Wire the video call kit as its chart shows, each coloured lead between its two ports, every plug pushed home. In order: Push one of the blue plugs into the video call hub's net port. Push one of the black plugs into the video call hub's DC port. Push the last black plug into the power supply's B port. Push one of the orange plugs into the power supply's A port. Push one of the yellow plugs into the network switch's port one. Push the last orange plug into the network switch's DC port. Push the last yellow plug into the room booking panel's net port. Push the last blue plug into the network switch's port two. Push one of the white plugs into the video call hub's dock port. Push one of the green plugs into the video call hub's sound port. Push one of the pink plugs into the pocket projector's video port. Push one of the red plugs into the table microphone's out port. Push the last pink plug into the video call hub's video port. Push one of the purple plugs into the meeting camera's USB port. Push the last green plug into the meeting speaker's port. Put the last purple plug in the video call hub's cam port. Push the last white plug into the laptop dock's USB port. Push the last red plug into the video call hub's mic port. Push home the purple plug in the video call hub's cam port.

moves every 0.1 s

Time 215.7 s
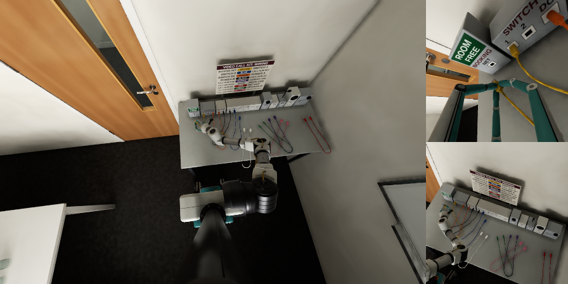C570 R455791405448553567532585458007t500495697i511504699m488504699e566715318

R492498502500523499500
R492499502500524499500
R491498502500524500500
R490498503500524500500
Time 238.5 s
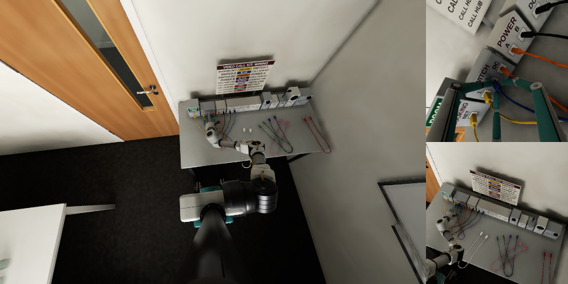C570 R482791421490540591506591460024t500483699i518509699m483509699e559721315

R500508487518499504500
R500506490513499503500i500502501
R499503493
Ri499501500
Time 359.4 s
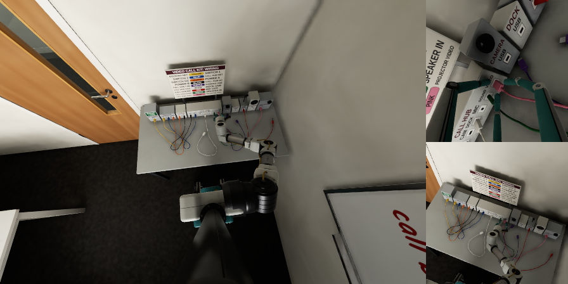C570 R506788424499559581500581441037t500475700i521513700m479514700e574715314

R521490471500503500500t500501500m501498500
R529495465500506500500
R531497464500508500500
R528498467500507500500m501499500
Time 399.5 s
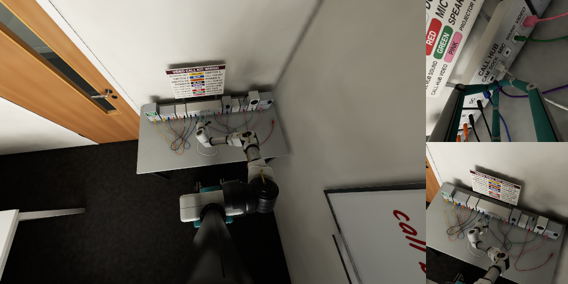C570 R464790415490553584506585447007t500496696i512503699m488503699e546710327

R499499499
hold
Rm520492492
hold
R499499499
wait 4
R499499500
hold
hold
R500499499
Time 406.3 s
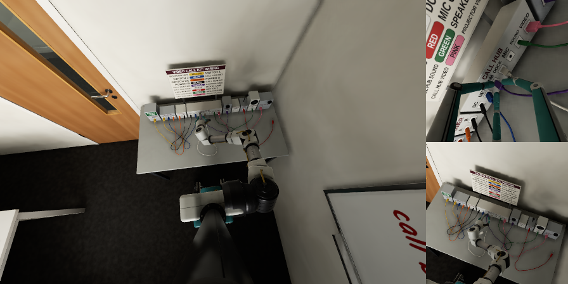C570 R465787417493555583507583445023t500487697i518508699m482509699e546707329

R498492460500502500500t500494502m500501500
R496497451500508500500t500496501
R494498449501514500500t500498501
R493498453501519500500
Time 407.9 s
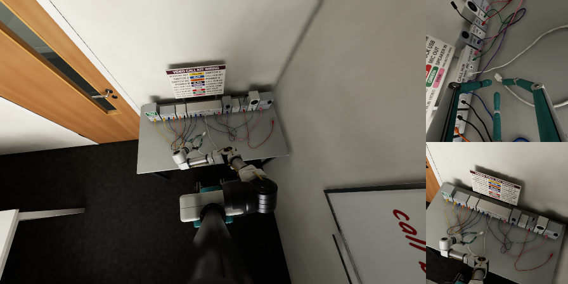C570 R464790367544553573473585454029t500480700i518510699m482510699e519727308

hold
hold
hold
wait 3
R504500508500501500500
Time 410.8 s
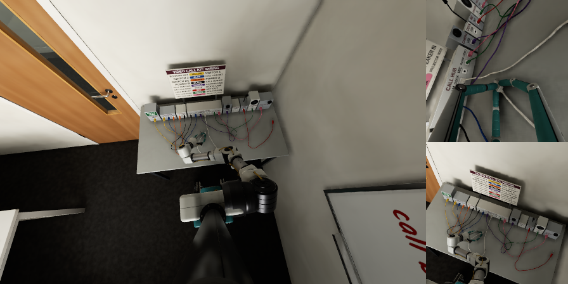C570 R471799380546553571471585455007t500496696i512504699m488503699e520727309

Rt500505498
Rt500507498i480492492m521492492
Rt500508497i478492491m522492491
R500498499
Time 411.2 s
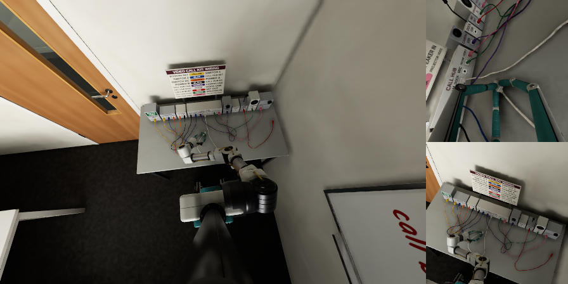C570 R471799380546553571471585455007t500495697i512503699m488503699e520727309

R500493499i479493491
R500487499m521492491
R499481499
R500477500
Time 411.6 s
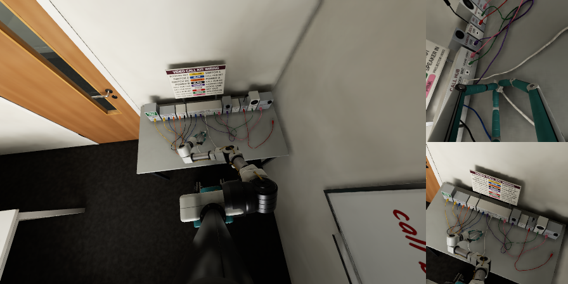C570 R471795380546553571471585455007t500495696i512504699m488503699e521726310

R505472502i478493491m522492491
R515468506501499499500
R532470511501497499500e545488520
R547475516501493500500m523493491
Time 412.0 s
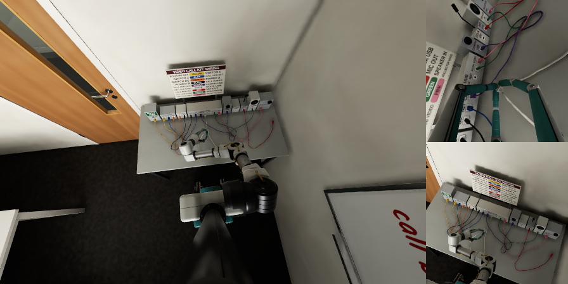C570 R478785382545553572472585455007t500496696i512504699m488503699e529724315

R559484520500488500500
R564492522500483500500
R565496522500480499500
R563498521500478499500
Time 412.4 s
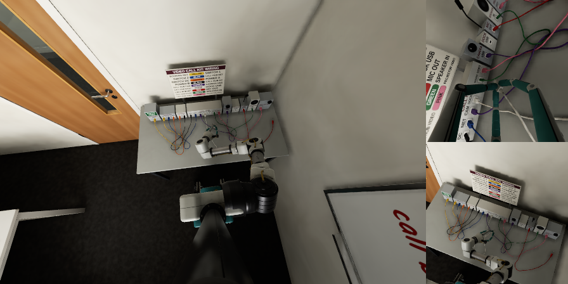C570 R498783390530553579481585450007t500496696i512504699m488504699e557717319

R561499520500477500500
R560500519500477500500e584459490
R561499520501477500500e579456485
R563500521500477500500i477494491
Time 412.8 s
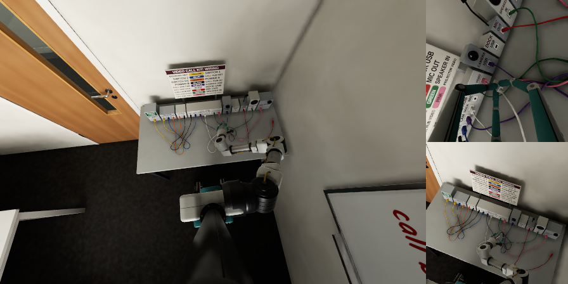C570 R516783398508552585495585448007t500496696i512504699m488504699e584705317

R565500522500479500500
R565501524500482500500
R562504528500487500500m524494490
R555507532500492500500
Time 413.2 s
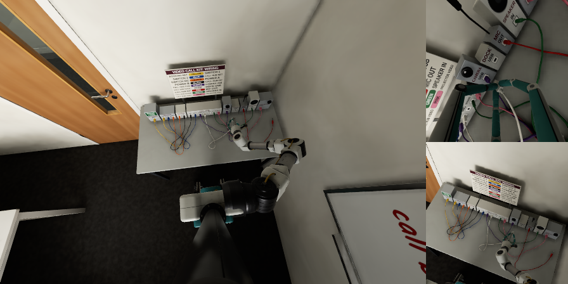C570 R536784407492552585505585448007t500496696i512504699m488504699e602693309

R541511534
R526514533e495501505
R511513528e489505508
R503510521t500507498
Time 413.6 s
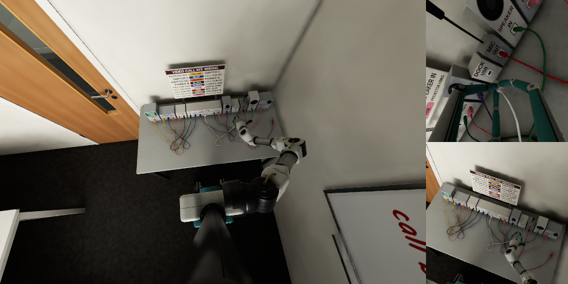C570 R544788417490552585506585448007t500496696i512504699m488504699e602692309

R500506512
hold
Rt500506497i478494491
Rt500506498m523495491
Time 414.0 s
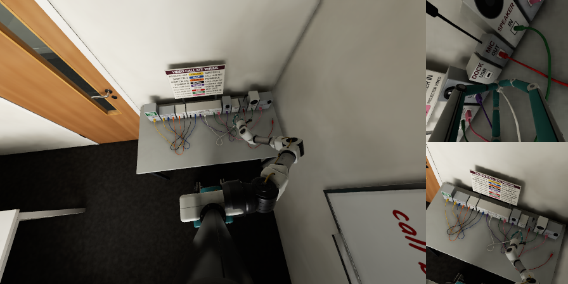C570 R545790420490552585506585448007t500496697i512504699m488504699e600694310

Rt500505498i479495492m522495492
Ri477494491m523495491
Ri478494492
hold
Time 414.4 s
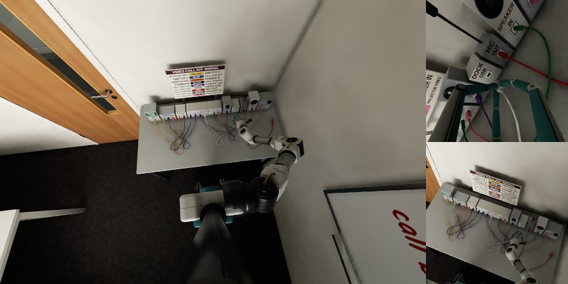C570 R545790420490553585506585448007t500496696i512505699m488504699e600694310

hold
hold
R498498503499499500500m522495491
R498497508499498500500
R498497512500497499500
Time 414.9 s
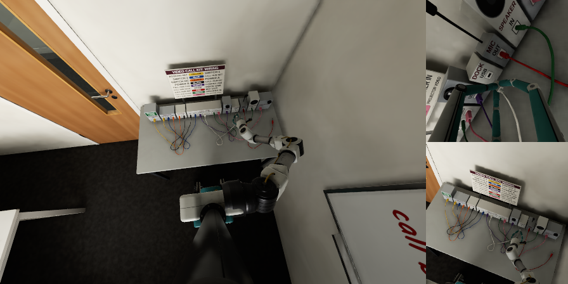C570 R544790421489553584507585447007t500496696i512505699m488504699e600694310

R498497513500497499500m523495491
R498497512500497499500i477494491
R497497512
R498497511500498500500
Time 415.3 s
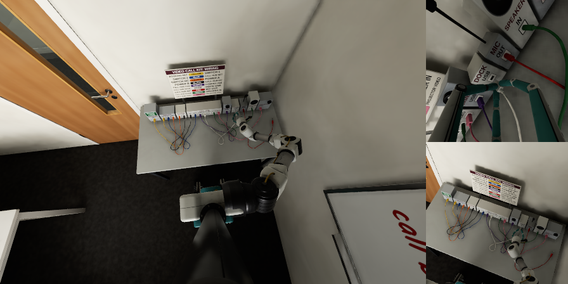C570 R544790426487553584509585447007t500496696i512505699m488505699e598694312

R497497509i478495491
R498497508
R497498507i477495491
R498498507i476494490m524494490
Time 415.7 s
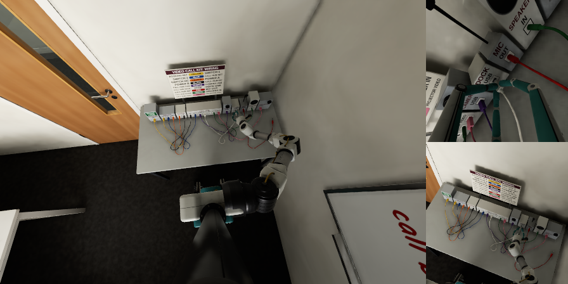C570 R543790429486553583509585447007t500496696i512505699m488505699e597694313

R498498507m525494490
hold
Rt500505498i475493490m526493489
Rt500506498i474492490m527493489
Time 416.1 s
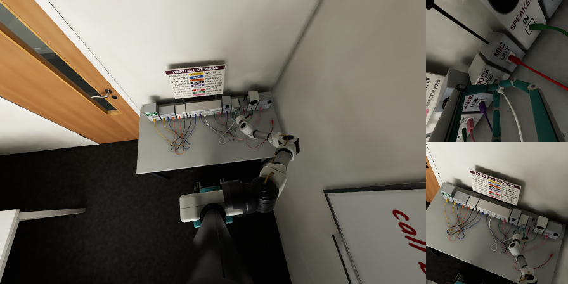C570 R543790430486554583509584447007t500497696i512506698m488505699e596695314

hold
hold
R499497503
R499497505
Rt500504498i475493490m526493489
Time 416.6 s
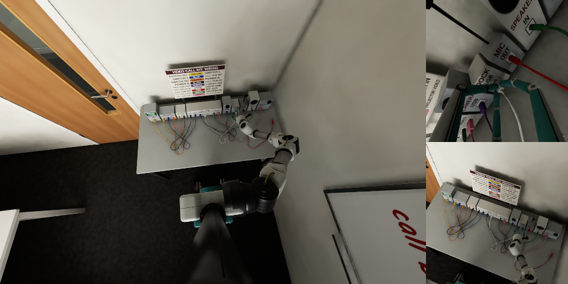C570 R543790431486554583510584447006t500498696i512506698m489506699e596695314

R499497504t500504499
Rt500503499
Rt500504499i473491489m528491488
hold
Rm527492489
R499497503i474492490
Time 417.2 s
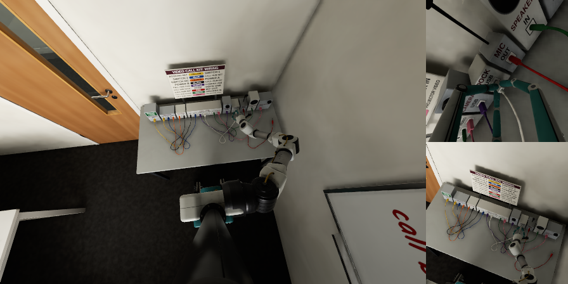C570 R543790431486554583510584447006t500498696i512506698m488506699e596695314

R499497504
Rt500503499
hold
R499497504i475492490m527493489
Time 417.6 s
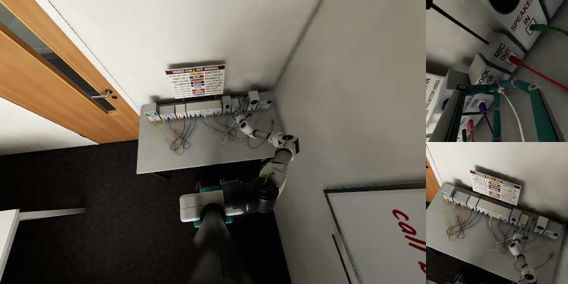C570 R543790431486554583510584447006t500498696i512506698m488506699e596695315

hold
hold
R499497502t500501500i487496496m514496496
R499497500t500499500i499500500m500499500
Ri501500500m499500500
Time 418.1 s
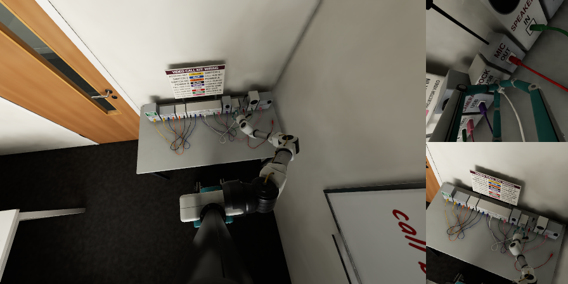C570 R543790431486554583510584447008t500498696i513507699m488507699e596695314

R499497500t500498500i501501500m499500500
Rt500497500i501501500m499501500
R499498498t500497500i502501500m499501500
R499500495504501501500t500490502i504503500m496503500
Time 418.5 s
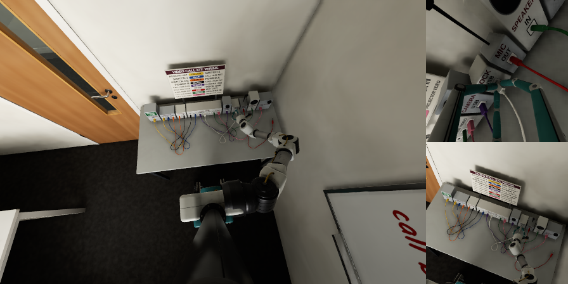C570 R543790431486553583509585447013t500495696i515508699m485508699e596695314

R499503492509502501500t500489503
R500505489512502502500t500490503i502501501
R500505489514502502500t500494501i499500500m501500500
R500505489514502502500m501499500
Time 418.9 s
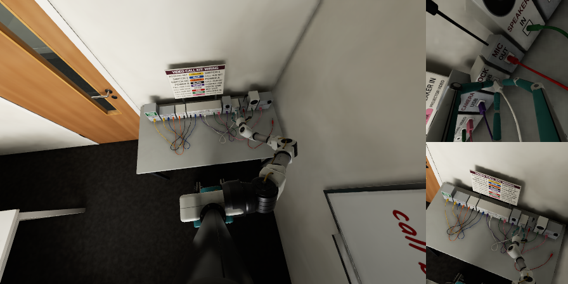C570 R544791429487545588507589455026t500483699i518510699m482510699e595701310

R498506489514501502500t500498500i499500500
R499505489514501502500
R499505490513501502500t500499501e487516497
R499503492509501502500
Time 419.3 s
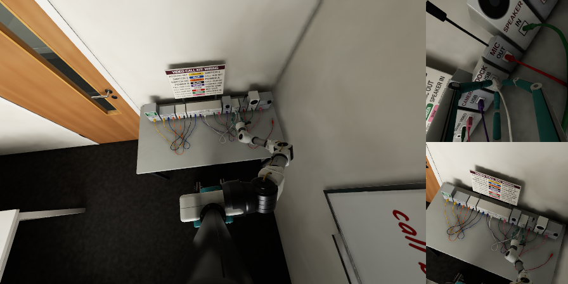C570 R544792426488529595504596471026t500481699i517510699m483509699e592707308

hold
hold
hold
hold
Rt500506500i496497500m504498500
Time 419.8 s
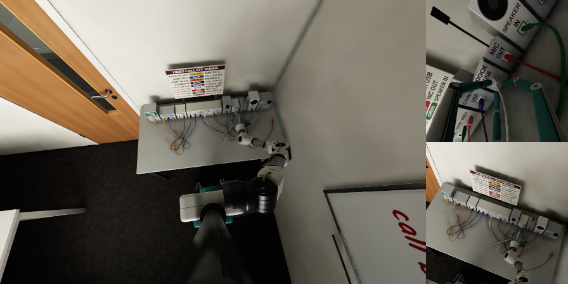C570 R544793425488525596503597475027t500480700i517510699m483509699e591709308

Rt500511500i491494500m509495500
Rt500505499i495497499m505497499
Rt500513495i483490493m517490493
Rt500502500i498499500m502499500
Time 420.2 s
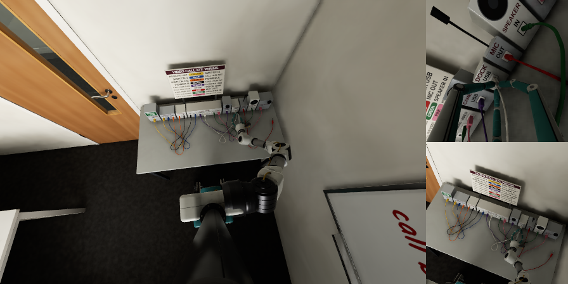C570 R544793425488525596503597475006t500490698i508504698m492504697e591709308

Rt500506499i494497499m506497499
Rt500515494i482490492m518490492
Rt500526488i469482483m531482483
Rt500521491i474485486m526485486
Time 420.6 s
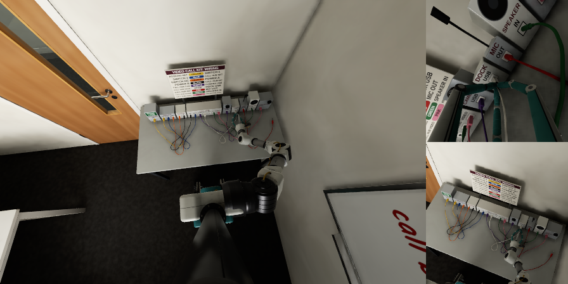C570 R544793425488525596503597475001t500494697i506504698m494504698e591709308

Rt500518493i476486489m523487489
Rt500516494i478487490m521488490
Rt500515494i479488490m520488491
Ri481489491m519489491
Rt500514495m518490492
Rt500513495i482490492
Rm517490492
Ri483490492
Rm517490493
R499498500
R498496502
R498495504t500512496m516490493
R498495505i483490493
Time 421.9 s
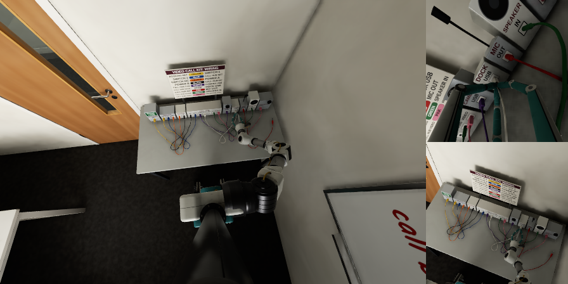C570 R544792426488525596503597475001t500494698i507504698m494504698e591709308

R499496507m516491493
R499496509i484490493
R499496510t500511496m515491493
R498495511i485490493
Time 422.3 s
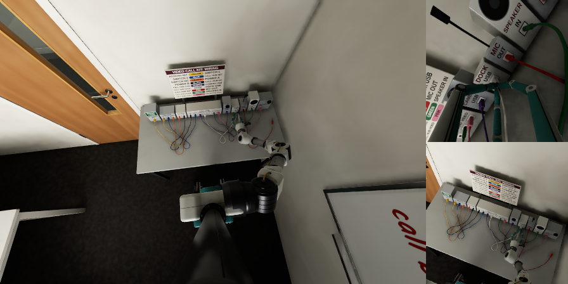C569 R544792427488525596503597475002t500495697i506505698m494505698e590709309

R498495511m515490494
hold
Rt500511496i483489493m516489493
hold
Rt500512496i482489492m517489493
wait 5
R499497504t500509497i485490494m514490494
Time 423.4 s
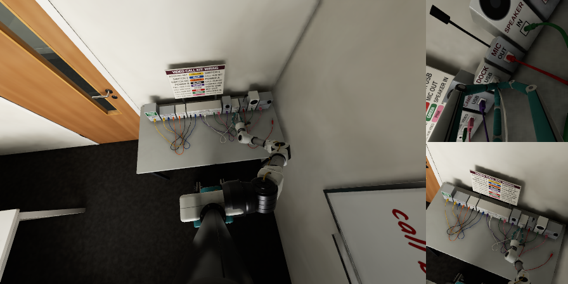C569 R544792428488525596503597475001t500495697i507505698m494505698e590709310

R499497501t500499500i495496498m504496498
R500497499t500489502i507503501m493503501
R500496498t500485502i511506501m489506502
R500495495t500485502i513506502m487507502
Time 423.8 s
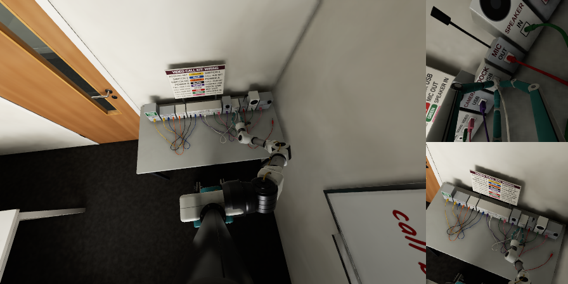C570 R544791427488525596503597475015t500485699i512507699m489507698e590708308

R500493490t500494501i507504501m492504501
R500488486t500499500i502501500m498501500
R503483484m501499500
R518485482
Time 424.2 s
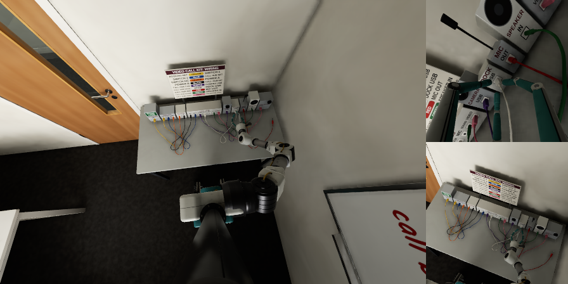C570 R545788423488525596503597475029t500479699i518511699m482511699e594707306

R534490480
R550494478499501500500
R557496477498502500500e531478482
R561495477495504500500e532475481
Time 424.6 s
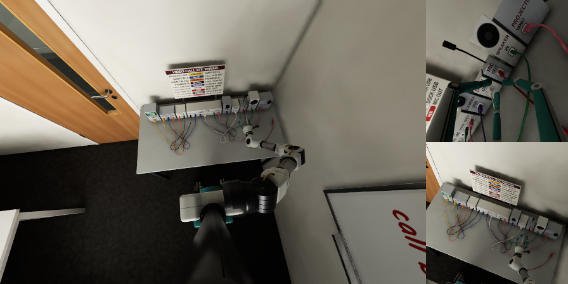C570 R561786416490527596503596473029t500479699i518511699m482510699e604701300

R561495477493506500500e531473480
R562494477490508500500e531472478
R561495476489509500500e529471477
R561494476488509500500
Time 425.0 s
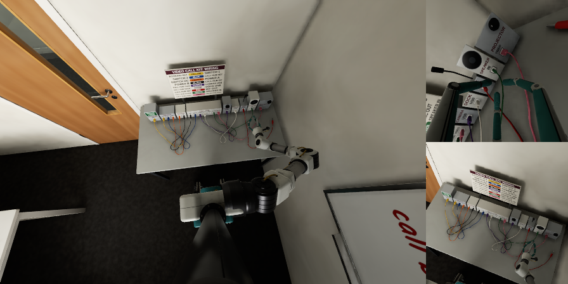C570 R580786410497536593500593464029t500479699i518511699m482510699e614691293

R560495476487509500500
R561494477488509500500
R561495477489508500500
R561498477492507499500
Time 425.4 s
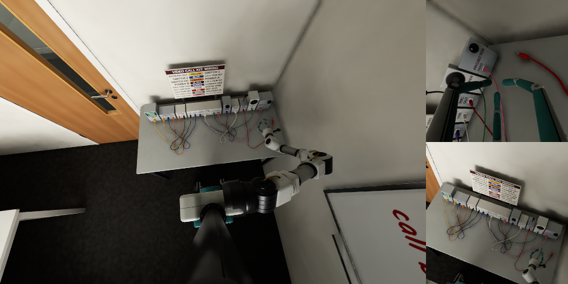C570 R604785401507550587495587451029t500479699i518511699m482510699e622682285

R559501477494505499500
R552506480496503500500
R543509483
R531510488499501500500
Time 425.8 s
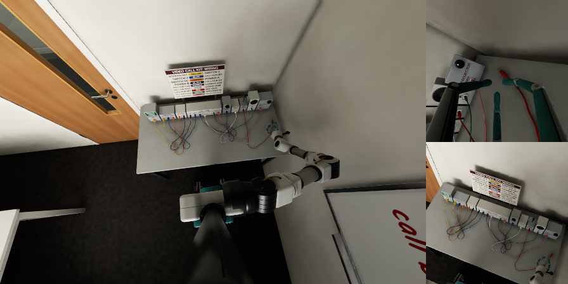C570 R621788394510553584493585447029t500479699i518511699m482510699e625678280

R521510491
R511506494
hold
hold
